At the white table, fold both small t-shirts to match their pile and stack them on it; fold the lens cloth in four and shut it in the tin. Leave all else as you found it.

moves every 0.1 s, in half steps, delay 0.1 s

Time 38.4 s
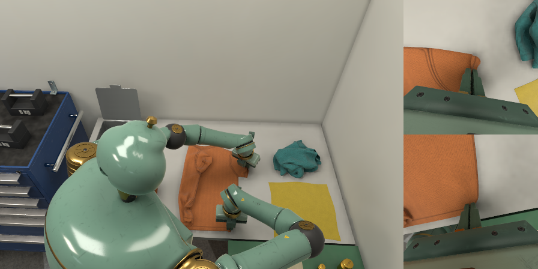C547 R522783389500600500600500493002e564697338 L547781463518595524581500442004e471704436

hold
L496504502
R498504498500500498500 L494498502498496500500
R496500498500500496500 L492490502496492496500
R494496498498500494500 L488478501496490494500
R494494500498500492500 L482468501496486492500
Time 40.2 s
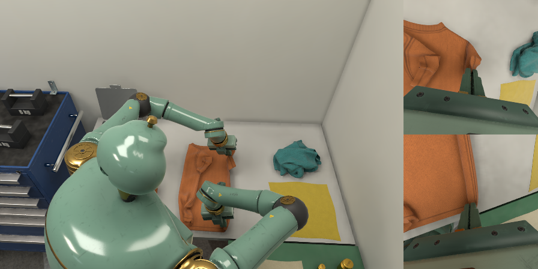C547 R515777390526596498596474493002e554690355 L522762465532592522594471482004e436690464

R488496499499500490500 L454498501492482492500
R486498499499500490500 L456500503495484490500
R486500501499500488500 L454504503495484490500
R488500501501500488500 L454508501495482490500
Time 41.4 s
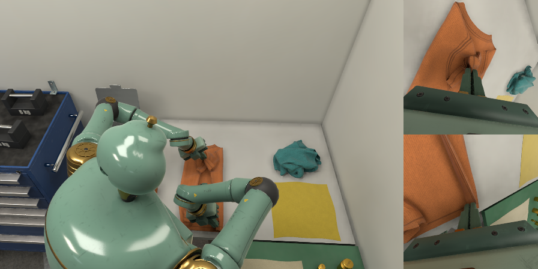C547 R508779390549587496587451494002e537690369 L496772466544586526584450523004e406700467

R496506500500500492500 L484524501496488492500
R498504498498500494500 L490516499496490494500
L496508498
hold
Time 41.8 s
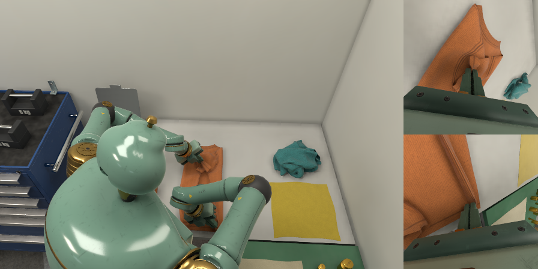C547 R508780390553585496585447494001e533691371 L494776466546585527579447531004e403703466

hold
hold
R498496500500500500514 L500498500500500500508
R500494500500500500520 L500496500500500500519
L500494500
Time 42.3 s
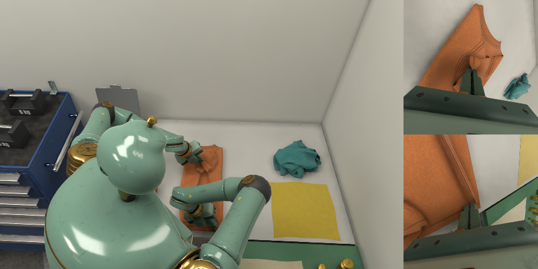C547 R507780390553585496585447494021e534690371 L494776466546585527579447531018e403703466

R500496500 L498494500
hold
R498498500 L498498498
R492498500 L492498496
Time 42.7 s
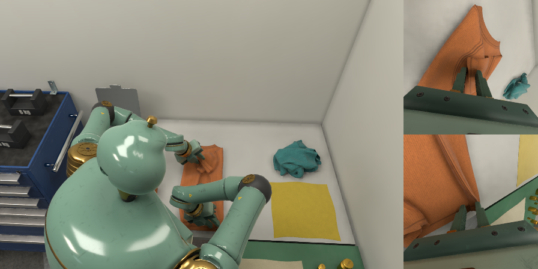C547 R508779390553585496585447494021e534690371 L494776467546585527579447531023e403703466

R484498499 L484498493
R474500500 L473500488
R468498502e479510509 L465498486
R466484502e479502509 L463484486
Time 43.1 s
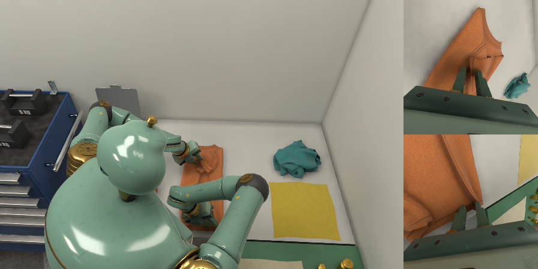C547 R503779390553585496585447494021e530691373 L490775465546585527579447531023e398702465

R468468500 L467468486
R480454501502504502500 L475452486498496502500
R494448502504510506503 L481444487494492504503
R506452502505516512500 L487450485488486505500
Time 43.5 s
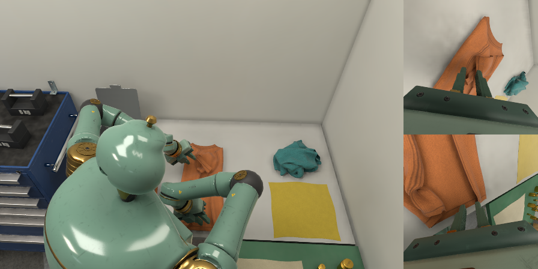C547 R498771391551586495585448492021e530686374 L483768462545585527579448533023e392697465

R512462503507522516500 L489460483484482505500
R512468503507526518500 L489466481482478507500
R510472503507526518503e550504467 L489468483482478507500
R510472505507526518500e550508465 L489470481482478507500
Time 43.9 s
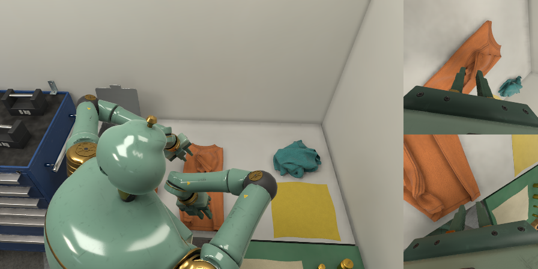C547 R500763392539592492588460475028e540684367 L480759458538590522575456549026e392694466

R510474505509526519500 L489470481482478507504
R510476503509524519500 L491472481482480507500
R510474503507524518504 L491472483482480505500
R510474505507524518500 L491472481482480505500
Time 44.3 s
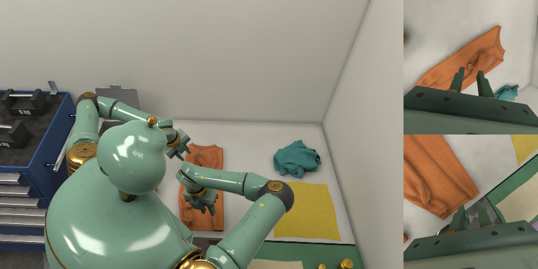C547 R502758392524597492586475456032e550685359 L478753454531594514568468566030e392691466

R510476505507524516500 L491474483484480507503
R508480504505520514500 L491478485486484507500
R506484504503516512500 L493480488490486503500
R504488502504512508500 L494484492492488504500
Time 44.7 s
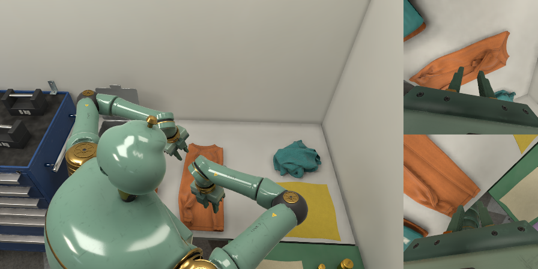C547 R505753394511599493580487442031e555687353 L476748451525597507559479578033e392690466

R504490500504508506500 L496490494494494502500
R502494500
L500498498498498500500
hold
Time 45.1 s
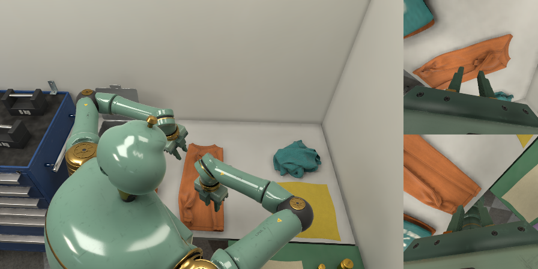C547 R505751394507600495578492437031e557687351 L476746450524597505556482581033e393689466

hold
B500500501
B500500507
B501499519
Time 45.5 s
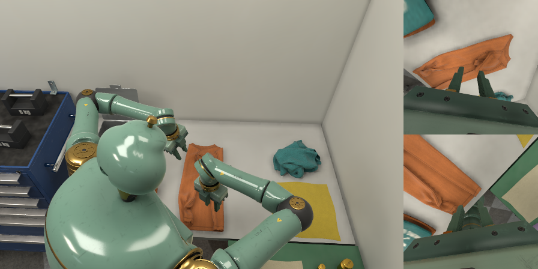C547 R505751394507600495578491438031e557687352 L475746450524597505554483582033e392689466

L498500500 B502498533
B502498546
B502497556
B502497566
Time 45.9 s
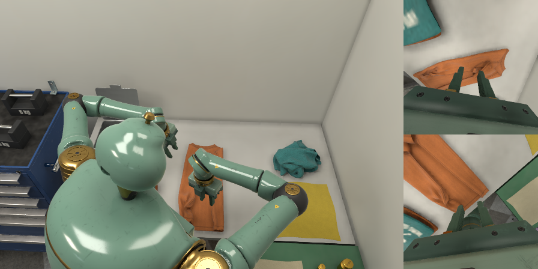C547 R498751402508600496586491449031e555687367 L461746453523597508543483588033e376689458

B502497571
B503496575
B503496575
B503497571
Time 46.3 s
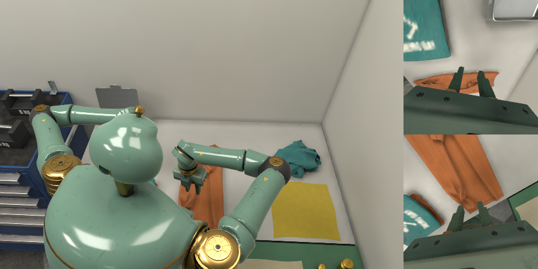C547 R484751413508600497595491469031e547687391 L437746455521597512523483596033e353689441

B503497566
B502497557
B502498548
B501498534
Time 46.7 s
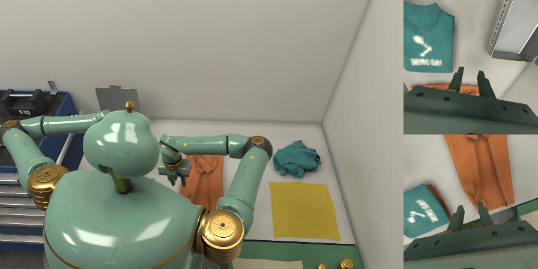C547 R471751419509600499599491486031e537687408 L417746452519597516506483598033e337689424

B501499521
hold
hold
hold
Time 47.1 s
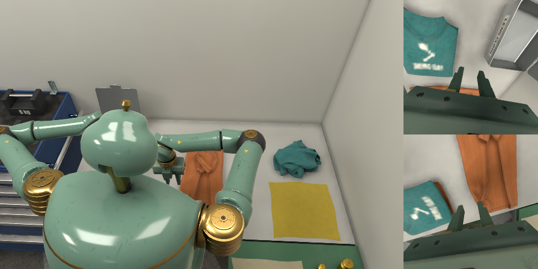C547 R468751420509600499599491489031e535687412 L413746451518597517502483598033e334689420

hold
R506500494500506502500 L508500492500502500500
R517500489498512504500 L517502483498504498500
R527502484498518506500 L530504472496504496500
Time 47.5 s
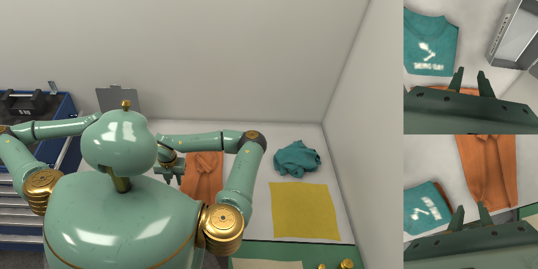C547 R470751419507600498599493485031e538688411 L415746449519597516504483599033e335690421

R533504478496524506503 L538504464496506496500
R537504476496530508500 L542504460496508496500
R540504474495534510500 L547506457494508496500
R540504474495534510500 L547508457494508496500
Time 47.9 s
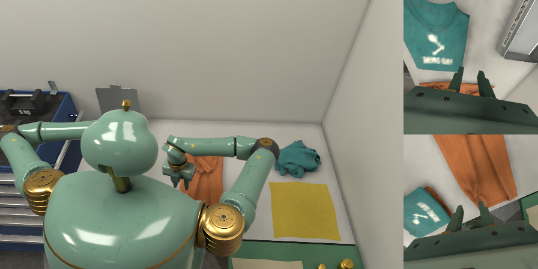C547 R478752414500600495593498465034e549692405 L424748441522597512508486599033e340692425

R539504476494534508500 L547508455494510496500
R537506476494534508500 L547506457494508494500
R535506476493534510500 L545508457494508494500
R535506476495534510500 L545508457496508496500
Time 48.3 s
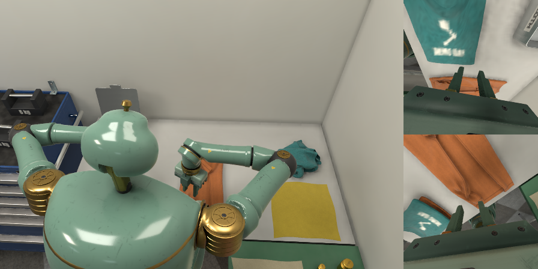C547 R486753409491599491581502442034e561697395 L434750432526596506514490599033e347696430

R535506476495534510500e545526443 L545508459496508496500
R535508476493534510500 L547508459494508494500
R533508478494534508500 L545510459494508494503
R533508478496534508500 L545510459496508496500
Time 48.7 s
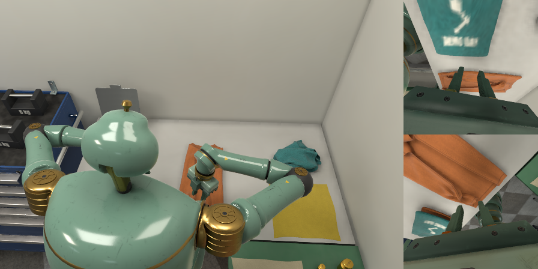C547 R494755404482598491563504423034e571702382 L444752423530595501520492598036e356700434

R533508478495534510500 L545510457494508496500
R533508478495534510500 L545510457494508494500
R533510480495534510500 L545512457496508494500
R533512480493534510500 L547514457494508496500
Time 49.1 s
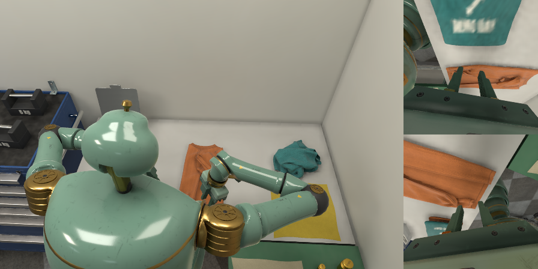C547 R502757400473596493541505409034e579703367 L453754414533594496525495597036e366706437

R533512478493534510500 L549516457494508496500
R533514478495534510500 L549518455494508494500
R533518478495534510500 L551520453496510494500
R531522478496532508500 L553522451496510496500
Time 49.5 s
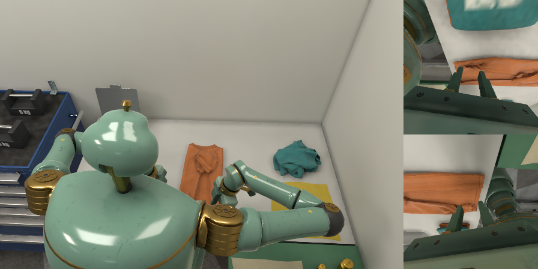C547 R509761395465594497516503401034e584701351 L464759405535593490531498595036e378712438

R531526478496532508500 L559528451494508496500
R527534482496528508500 L559538453494506496500
R519542485498522506500 L555546459496506496500
R502550492498512504500 L546554471
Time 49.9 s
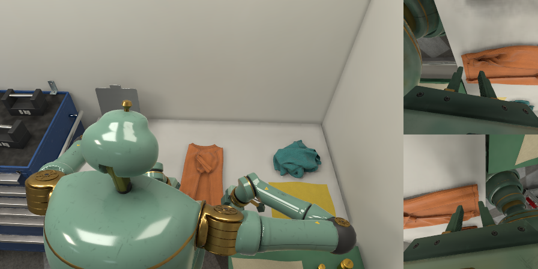C547 R515768391460592502496501400034e585698340 L477767395537592485537500593036e392720435

R490552497 L535554482500500498500
R482544501 L519544491
R482530501 L506530496
R488514501 L500516500
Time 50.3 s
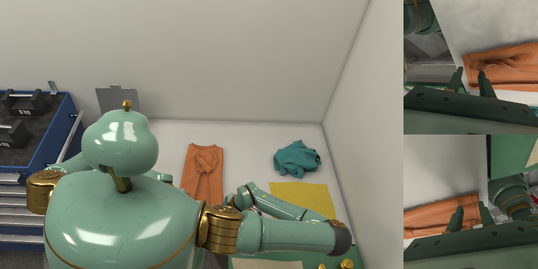C547 R512778391459591502494500400034e584704342 L482777392537592485537500593036e396726431

R496504500 L500504500
L500500500
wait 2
R500504500 L498504504
R502508502 L496510506
